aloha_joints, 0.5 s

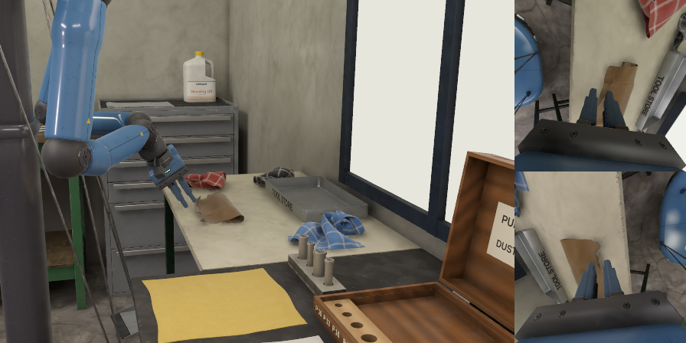R joints -56 -23 119 -27 -78 -31, 318 -39 860, 53 0 -85, -85 3 -53, 16. L joints -38 -32 124 -21 -67 -50, 323 116 859, 53 0 -85, 85 -3 53, 16. Torso joints 736. Base. Camera 80 -1522 1289, 27 93 -23, 96 -28 1
[-0.667, -0.556, 2.167, -0.361, -1.177, -0.865, 0.17, -0.974, -0.398, 2.078, -0.465, -1.366, -0.545, 0.17, 0.736, 0.000, 0.000, 0.000]

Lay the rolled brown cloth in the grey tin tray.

[-0.614, -0.489, 2.167, -0.294, -1.269, -0.957, 0.60, -0.888, -0.434, 2.143, -0.429, -1.359, -0.523, 0.43, 0.736, 0.000, 0.000, 0.000]
